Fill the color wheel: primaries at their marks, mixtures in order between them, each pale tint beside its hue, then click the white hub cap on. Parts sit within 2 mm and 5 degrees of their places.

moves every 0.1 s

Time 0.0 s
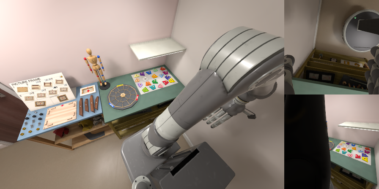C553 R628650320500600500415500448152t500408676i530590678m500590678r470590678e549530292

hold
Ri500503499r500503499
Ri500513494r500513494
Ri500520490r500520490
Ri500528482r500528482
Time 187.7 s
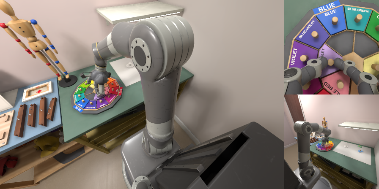C553 R426627351465591476443499582011t500480676i530610668m500514678r470611668e510527298

R500504500
R500504500
R500503500
R500502500
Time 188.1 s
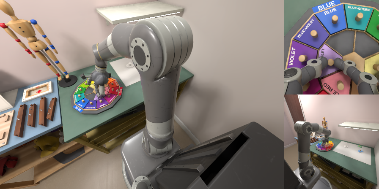C553 R426629351465591476443499582011t500480676i530610668m500514678r470611668e510527299

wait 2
Rt500502499m500497499
R500501500t500501500m500499500
Rt500499500m500501500
R500500500t500497500m500502500
R500498500t500496500m500503500
R500496500t500495500m500505500
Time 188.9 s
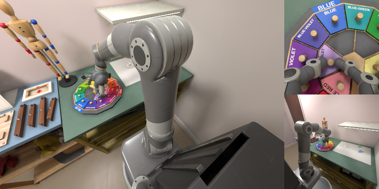C553 R426628351465591476443499582016t500477676i530610668m500517678r470611668e510527299

R500493500t500491500i500507495m500511500r500507495
R501489500t500494500i500511493r500510492
R504485504500502501500i500511492r500511491
R508483509499504501500i500508494r500508493
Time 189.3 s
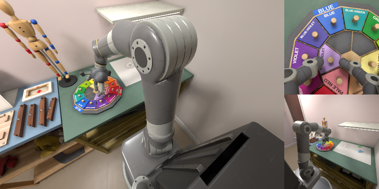C553 R427623352464590477445499583033t500471676i530620661m500527678r470620660e510526296

R514486516499508501500i500504497
R520490524499512501500r500503498
R527494531499516502500
R533497538500518502500i500503497
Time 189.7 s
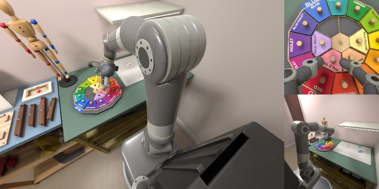C553 R437619364458589484463499593033t500471676i530622659m500527678r470625657e513526294

R537499542500521502500
R539501544500523502500
R540502546500523503500i500503497
R539501546500523503500
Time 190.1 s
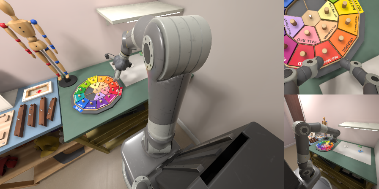C553 R454619384451587499497499600033t500471676i530622659m500527678r470625657e515526295

R539501546501523502500
R539501545502523502500
R539501546502524503500i500504496
R539501546502524502500e509503512
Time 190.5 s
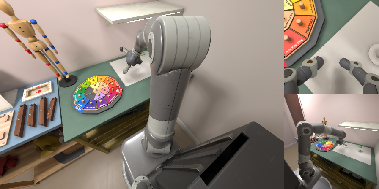C553 R471620405451585518533499595033t500471676i530622659m500527678r470625657e518527300

R539501546502523502500
R539500546502523502500
R537500545503524502500
R537500546503524502500
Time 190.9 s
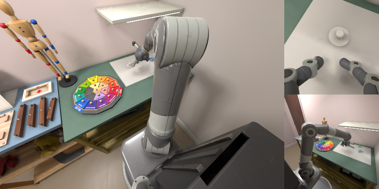C553 R489620426458583537564498577033t500471676i530622659m500527678r470625657e521529307

R537501546503523501500
R537501546503523501500
R536500546504524501500
R536500546504524500500
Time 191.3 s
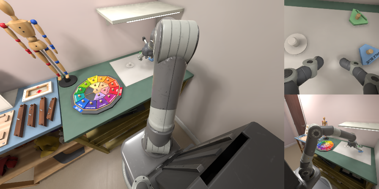C553 R506621447473581552587498549033t500471676i530622659m500527678r470625657e522532316

R533501544503522500500
R530501540503520500500
R525502533503517500500
R518504526503513500500
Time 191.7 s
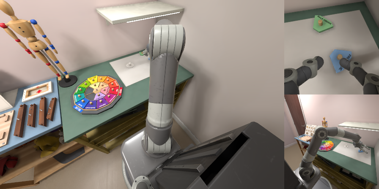C553 R519621462487580559597498525033t500471676i530622659m500527678r470625657e519538327

R512506518502509499500
R508508512502506499500
R504508507
R501509503501501500500
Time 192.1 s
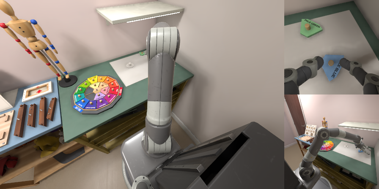C553 R524625469493578562599497515033t500471676i530622659m500527678r470625657e518541332

hold
R499501500
hold
hold
R500505500t500504500i500503498m500495500
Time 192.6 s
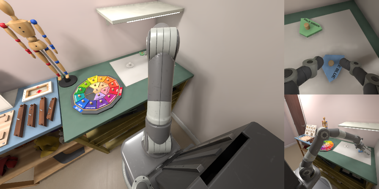C553 R523626469493578562599497515033t500471676i530622659m500527678r470625657e518541332

R500509500499501500500m500494500
R500511501t500504500
R500509501t500504500m500494500
R501507500t500504500m500494500
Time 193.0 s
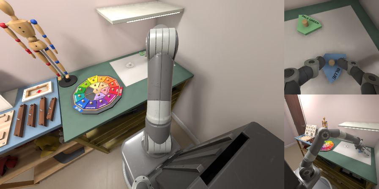C553 R524630469494579562599497514023t500475676i530624657m500521678r470625657e517542334

R500504499t500504500m500494500
R499502499t500504500m500494499
R500501500t500504500m500494499
R500502500t500504500m500495500
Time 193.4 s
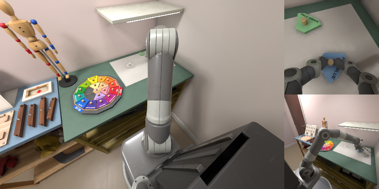C553 R524631469494579562599497514012t500479676i530625657m500515678r470625657e518542334

R500503500t500501500m500499500
Rt500502499i500496503m500496498r500498502
Ri500493506r500495504
Rt500503499i500493506m500493498r500494505
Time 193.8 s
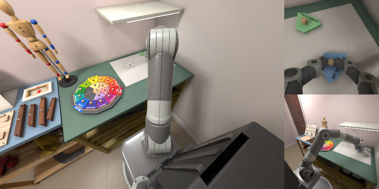C553 R523632469494578562599497514011t500480676i530622659m500514678r470624658e518542334

R500502500i500494505m500494498r500495504
R500501500i500492506r500494505
R500496500
R499489499i500494504r500495503
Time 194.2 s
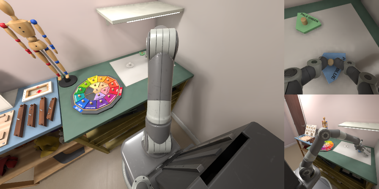C553 R524631469494579562599497514011t500480676i530613666m500514678r470616665e518542334

R496483496500501500500r500499500
R492481492500504500500
R485484485500507500500r500497502
R478489478500509500500
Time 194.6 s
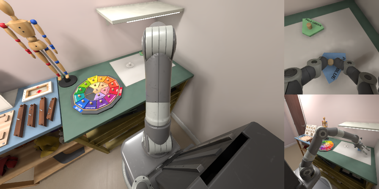C553 R521625466496578562599497510011t500480676i530610668m500514678r470614665e513539328

R476493475500510499500e479488475
R475496474500511499500
R475497474500511500500
R474498475499511500500
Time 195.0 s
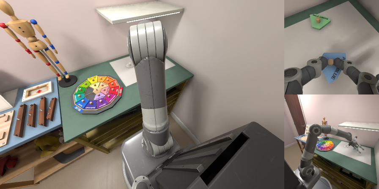C553 R510622455506578562600497494011t500480676i530610668m500514678r470610668e503534317

R476500475499511500500
R475501475500511499500
R474499474500511499500
R472499473499511500500
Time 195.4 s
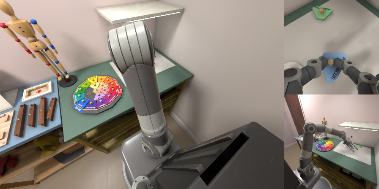C553 R498621442517578560597497476011t500480676i530610668m500514678r470610668e494532308

R472499473499512500500
R470500470500513499500
R466500466500514499500
R463499464499516499500
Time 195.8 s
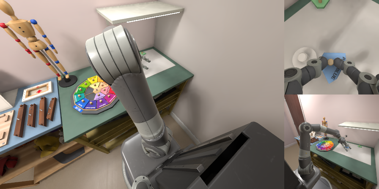C553 R485621428528578556591498458011t500480676i530610668m500514678r470610668e485533299

R460499461499518499500
R457500458499518499500e475508484
R457499456499519500500
R457499457500519500500
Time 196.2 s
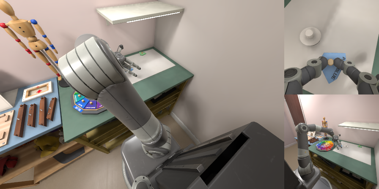C553 R468620410542578546576497435011t500480676i530610668m500514678r470610668e475536291

R456500457499519499500
R456500456499519499500
R457500457499519500500
R456500456499519500500
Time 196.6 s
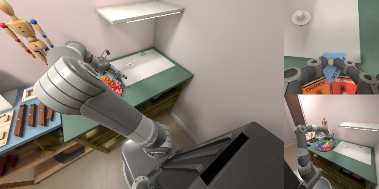C553 R449619390553578532554498416011t500480676i530610668m500514678r470610668e462543286

R456500457499519500500
R457500457498519500500
R457500457498519500500
R458501457499518500500
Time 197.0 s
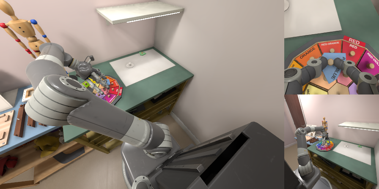C553 R430619371560578516528497404011t500480676i530610668m500514678r470610668e450553283

R460502460499517500500
R464502464499516500500e483520508
R471504471498514500500
R478506477498511500500
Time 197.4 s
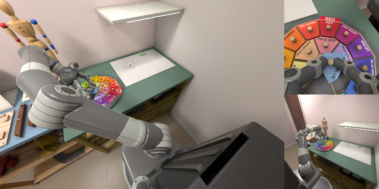C553 R415619355562578501505497400011t500480676i530610668m500514678r470610668e443561285

R484509484499507500500
R489512490499505500500
R495513495
R498512498e494507496
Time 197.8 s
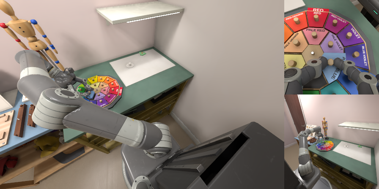C553 R410623349562578496497497400011t500480676i530610668m500514678r470610668e439566286

R499507499e496506495
R500502500
hold
hold
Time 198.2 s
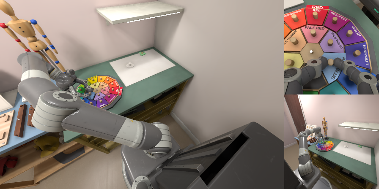C553 R410626349562578495497496400011t500480676i530610668m500514678r470610668e438567284

R500502500501500501500
R500505500502500501500e497504491
R501504500e495507491
R501502501501500500500e496505495
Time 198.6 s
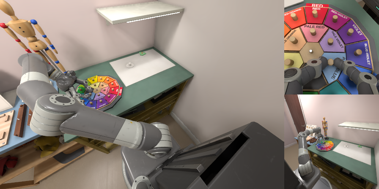C553 R410627349562579497497498400011t500480676i530610668m500514678r470610668e437569282

R501502501e498502498
R500503500e498503499
R500504500e497504498
R500504500e496505497
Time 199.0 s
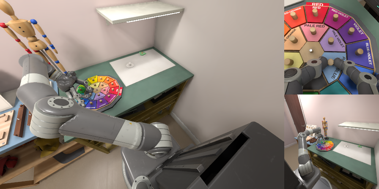C553 R410628349562579497497499400011t500480676i530610668m500514678r470610668e436570281

Re497504498
hold
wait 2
R501500500t500502499m500497499
R501501500t500499500m500499500
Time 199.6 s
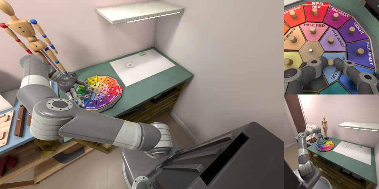C553 R410629349562579497497499400011t500480676i530610668m500514678r470610668e436571280

Rt500498500m500502500
R500499500t500497500m500503500
R500498500t500496500m500504500
R500496500t500492500i500504497m500510500r500504497
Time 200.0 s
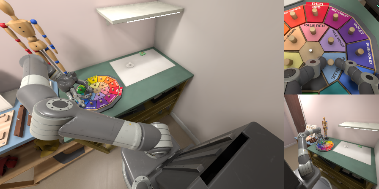C553 R410629349562579497497499400018t500476676i530610668m500517678r470610668e436571280

R500492500i500509493m500511500r500509493
R501489501i500511492r500511492
R504485504500498500500i500509493r500510492
R507483510500495500500i500507495r500507495
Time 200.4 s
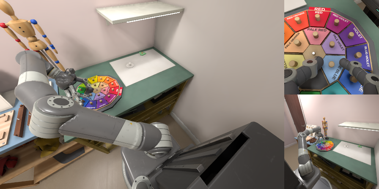C553 R411623351561579499500499400033t500471676i530621660m500527678r470621660e437568281

R512485518500491500500
R517489526500487500500r500502498
R522494534500483500500i500500499
R527497541500479500500
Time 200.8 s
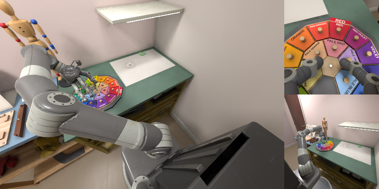C553 R418619362561579509518498402034t500470676i530624658m500527678r470624658e441564281

R531499546500476500500i500501499
R533499549500475501500i500505496
R534500551500474501500i500505496
R535501552501474500500e527472505
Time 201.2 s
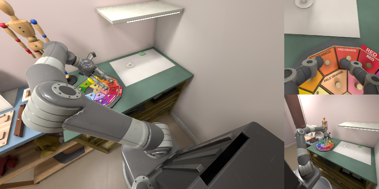C553 R434619387552579532556497418034t500470676i530625657m500527678r470624657e448554280

R535501551501474500500e530472508
R534500551500473501500
R535500551500473501500
R536501552501474501500
